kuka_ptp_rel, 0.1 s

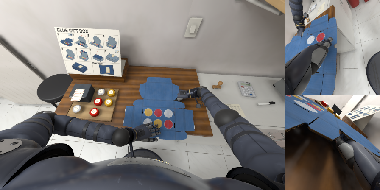R joints 45 18 -47 22 112 -74 -116, 555 -169 818, 1 36 -93, 3 93 36, 29, tips 55 104 74, 27 143 97, 4 153 102, -18 145 98, -40 122 85. L joints 33 39 -97 127 4 -57 40, 250 15 883, 4 3 -100, -48 88 1, 27, tips 55 -104 75, 27 -142 99, 5 -149 107, -17 -145 98, -39 -120 88. Torso joints 847. Base. Head 7 57. Camera 120 7 1545, 54 6 -84, 11 -99 0

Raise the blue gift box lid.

R: PTP_REL {A1 0.05, A2 -0.05, A3 0.02, A4 -0.20, A5 0.02, A6 -0.08, A7 -0.12}
R: GRIP(29.0)
L: PTP_REL {A1 -0.62, A2 3.20, A3 1.21, A4 -2.30, A5 0.23, A6 8.52, A7 1.32}
L: GRIP(27.2)
